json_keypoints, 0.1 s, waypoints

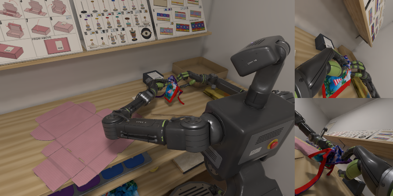R 571 -83 867, 27 81 -53, 16 50 85, 40, tips 15 20 124, 24 75 125, 6 74 125, -10 40 67, -21 39 60. L 554 18 903, -4 -100 -3, -100 4 -1, 0, tips 15 -41 124, 24 -51 125, 6 -50 124, -10 -43 56, -22 -42 51. Base. Camera -291 546 1466, 75 -34 -57, -40 -91 2
{"right": {"points": [539.0, -179.7, 930.2, 566.2, -97.7, 841.8, 575.7, -67.8, 892.5], "thumb": [14.6, 19.8, 124.0], "index": [23.6, 74.5, 125.4], "middle": [6.1, 74.3, 125.1], "ring": [-9.7, 40.2, 66.5], "little": [-21.1, 39.3, 59.9]}, "left": {"points": [558.7, 137.4, 906.9, 543.6, 18.0, 903.0, 563.6, 17.2, 903.1], "thumb": [15.5, -40.8, 123.6], "index": [23.8, -51.1, 125.3], "middle": [5.7, -49.7, 124.2], "ring": [-10.1, -42.7, 55.8], "little": [-21.9, -41.9, 51.2]}, "base": [0.0, 0.0, 0.000]}

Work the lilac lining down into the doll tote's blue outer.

{"right": {"points": [540.4, -177.2, 931.9, 567.7, -94.2, 845.3, 576.2, -67.0, 890.6], "thumb": [14.6, 23.8, 124.0], "index": [23.6, 69.5, 125.4], "middle": [6.1, 69.3, 125.1], "ring": [-9.7, 40.2, 66.6], "little": [-20.9, 39.3, 60.2]}, "left": {"points": [558.0, 136.8, 907.4, 542.8, 17.4, 902.5, 563.1, 16.6, 902.5], "thumb": [21.2, -80.8, 99.0], "index": [17.5, -29.5, 113.6], "middle": [4.4, -32.1, 112.5], "ring": [-9.6, -41.5, 56.7], "little": [-21.3, -41.0, 51.9]}, "base": [0.1, 0.3, 0.000]}
